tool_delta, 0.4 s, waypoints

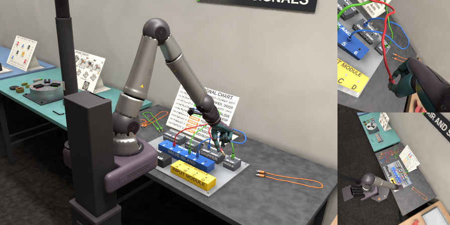R 241 718 1264, 8 95 -31, 71 17 69, 2, tips 15 35 123, 16 58 125, 7 45 63, -10 42 56, -22 42 51. Base. Camera 1726, 1 40 92, 100 -2 0

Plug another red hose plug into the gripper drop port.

R507491377457499456498t503523490i505477490m500500501r500500500l501499501 B500500500
